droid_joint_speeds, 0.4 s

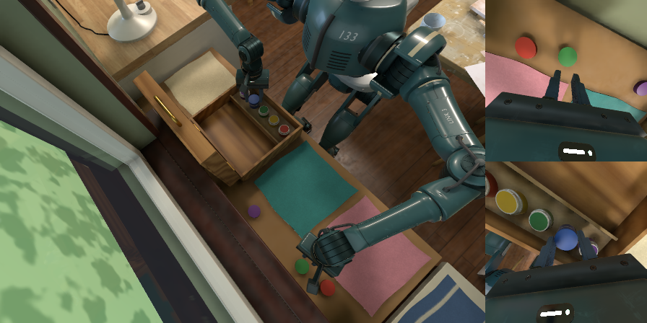R joints 115 39 -118 135 -90 64 -133, 321 -113 61, 9 9 -99, 72 -70 1, 42. L joints 110 55 -123 75 -79 69 -153, 558 420 65, 16 4 -99, 17 -99 -1, 22. Torso joints 263. Base. Camera 635 324 829, -14 -33 -93, -77 63 -10

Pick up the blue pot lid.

[-0.03, -0.01, -0.02, -0.01, -0.05, -0.02, 0.01, 0.70, 0.00, 0.00, 0.00, -0.01, 0.00, 0.00, 0.00, 0.80, 0.000, 0.000, 0.000, 0.000]
